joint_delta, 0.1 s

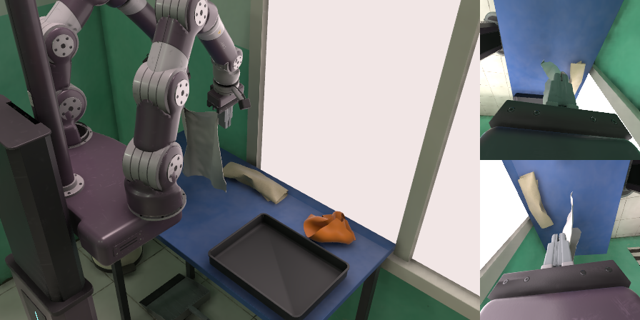R joints -18 19 4 116 13 31 -82, 423 -39 307, 13 17 -98, -99 2 -13, 2. L joints -2 5 30 103 8 36 -94, 421 159 288, 9 -9 -99, 100 2 9, 2. Torso joints 802. Base. Camera -444 -913 1041, 60 56 -58, 69 -72 1

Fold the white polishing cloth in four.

R500500500500500500500504 L500500500500500500500503 B500500500
